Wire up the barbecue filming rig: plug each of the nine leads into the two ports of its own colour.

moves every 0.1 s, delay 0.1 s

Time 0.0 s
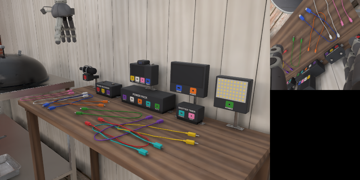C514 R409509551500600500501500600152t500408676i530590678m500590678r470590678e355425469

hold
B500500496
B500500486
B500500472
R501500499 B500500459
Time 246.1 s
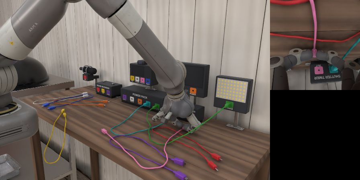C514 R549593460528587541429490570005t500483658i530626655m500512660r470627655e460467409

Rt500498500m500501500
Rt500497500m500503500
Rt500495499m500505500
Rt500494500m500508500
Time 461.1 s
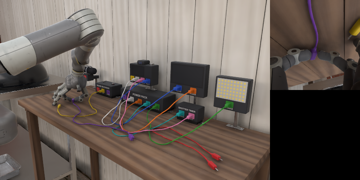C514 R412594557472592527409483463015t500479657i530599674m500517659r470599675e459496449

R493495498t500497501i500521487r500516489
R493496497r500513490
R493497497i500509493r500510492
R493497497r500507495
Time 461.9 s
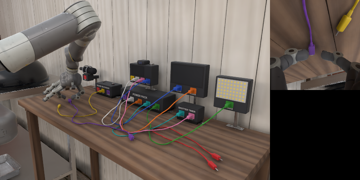C514 R408590554477593530407488465026t500474658i530624658m500524660r470625657e456488448

R502499499500501499500
hold
hold
R500505499505497503500
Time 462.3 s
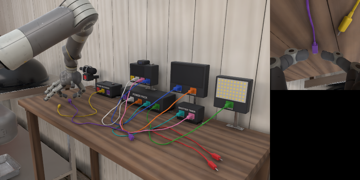C514 R410588554481593532406492468026t500474658i530625657m500524660r470625657e454485447

R500511498509494505500t500504499i500497502m500494498r500498502
R500513498508495505500t500503500i500500501m500497500r500500499
R498512499506497504500t500505498i500498502m500493497r500498502
R499510500t500501500i500502499m500501501r500500499
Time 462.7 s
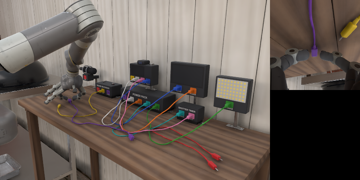C514 R410592553474589539408490461021t500476657i530623658m500520659r470624657e460491442

R500507500t500503499i500498502m500494498r500501499
R500503500t500499501i500501499m500503502r500504496
hold
Rm500504502
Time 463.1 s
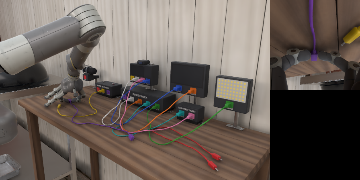C514 R409595554472587541409490460015t500478657i530623659m500517658r470620661e461493442

hold
Rt500504501m500496500r500504497
Rt500505501m500495500
hold
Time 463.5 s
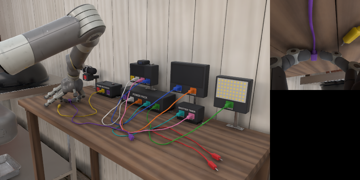C514 R409595553472587541409490460017t500479657i530625657m500519660r470623659e461493442

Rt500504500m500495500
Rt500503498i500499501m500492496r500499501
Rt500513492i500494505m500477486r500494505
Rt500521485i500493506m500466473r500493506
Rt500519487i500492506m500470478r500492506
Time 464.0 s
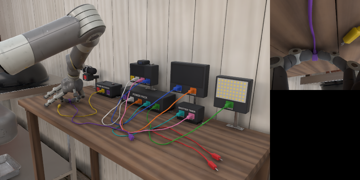C514 R409595553472587541409490460011t500482658i530624657m500516660r470624658e461493442

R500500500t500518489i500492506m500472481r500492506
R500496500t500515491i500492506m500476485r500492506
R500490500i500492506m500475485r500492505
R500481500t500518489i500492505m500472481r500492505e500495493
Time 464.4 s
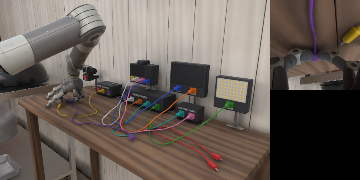C514 R409594553472587540409489460009t500483657i530615665m500515659r470613666e461493441

R500477500t500515491i500492505m500476485r500492505
R500484500t500513492i500492505m500481489r500492505
Ri500492505m500483490r500492505
Ri500492504r500494503
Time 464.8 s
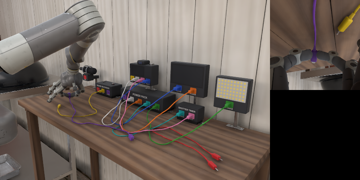C514 R409586553472587541409490460008t500482659i530606670m500513659r470605671e461490439

hold
Ri500509494r500509494
Ri500524484r500524484
Ri500524484r500524484
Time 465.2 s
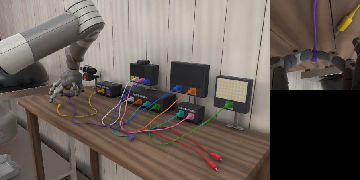C514 R409586553472587541409490460008t500482659i530599674m500513659r470599674e461490439

Ri500517487r500518486
Ri500509493r500509492
hold
hold
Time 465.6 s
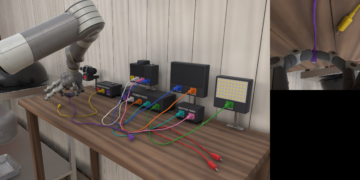C514 R409586553472587541409490460008t500482659i530624657m500513659r470622659e461490439

hold
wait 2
R510498506500502500500
R519496512500506499500
R522497512499516497500
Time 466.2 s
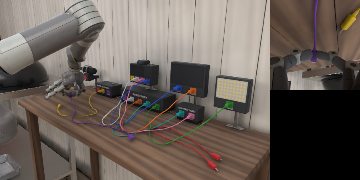C514 R412586555473587541408490462008t500482659i530626655m500514659r470622659e461491439

R519497509498525495500
R519496506497530495500
R521496505496532495500e465464517
R524496503496533495500e465472519
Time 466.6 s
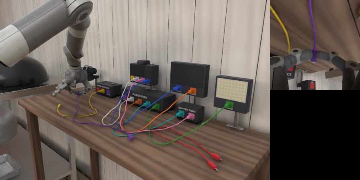C514 R422584559495590544400495501008t500482659i530626656m500514659r470622659e451478444

R524496501496534495500e467478520
R524496499495534495500e471486522
R525497498494534496500e476494523
R528503502495528498500
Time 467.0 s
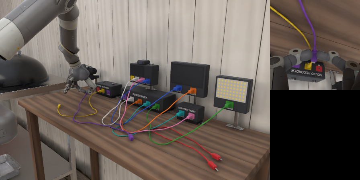C514 R434583559522592533414503550008t500482659i530626656m500514659r470622659e438469452

R532512509496517499500
R530515514498508499500
R523511516499503499500
R512504512
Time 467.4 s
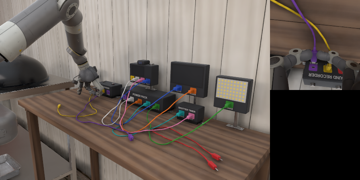C514 R447588563529593522428506569008t500482659i530626656m500514659r470622659e436474461

R504501506
R501500501
hold
hold
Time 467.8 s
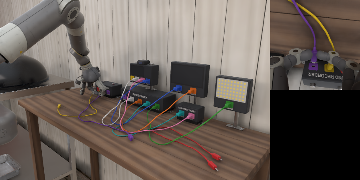C514 R449588565530593522428507569008t500482659i530626656m500514659r470622659e436477464

hold
R497488498
R497476493
R505472481e502481476
R517477468
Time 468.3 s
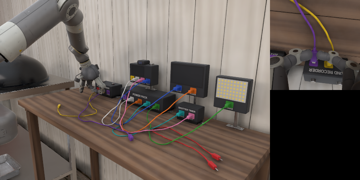C514 R448583564530593522428507569008t500482659i530626656m500514659r470622659e435473461

R527488461500499500500
R529500458
R529509457499499501500
R528514460e513497472
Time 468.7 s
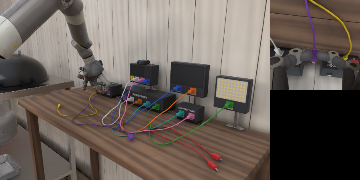C514 R456577550530593523427507568008t500482659i530626656m500514659r470622659e438465446

R527521475
R527525493
R523519507
R517508513
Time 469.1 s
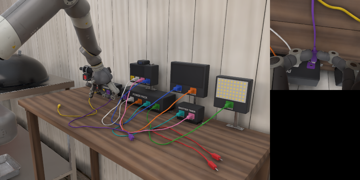C514 R470586537529593522426507567008t500482659i530626656m500514659r470622659e444467439

R508502509
R502500504
hold
hold
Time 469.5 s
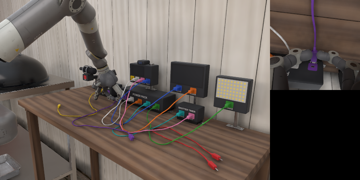C514 R475588540529593522426507567008t500482659i530626656m500514659r470622659e446471442

R494507502496500507500
R488513504492501515500
R491512504493501513500
R495507502496500508500
